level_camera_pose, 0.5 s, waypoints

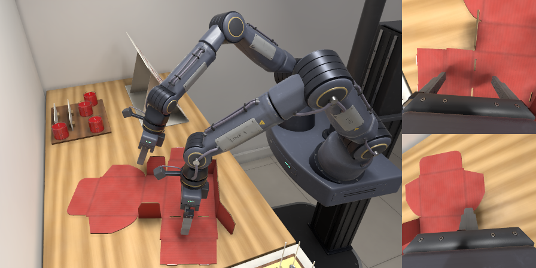R -190 666 797, -36 93 -12, -2 12 99, 0. L -40 691 601, -17 99 0, -2 0 100, 110. Base. Camera 726, 0 58 82, 100 0 0
R452667449464593488498512599000 L490673400483599500498500600110 B500500500

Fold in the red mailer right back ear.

R453666449464592488498512599000 L490680401483599500498500600110
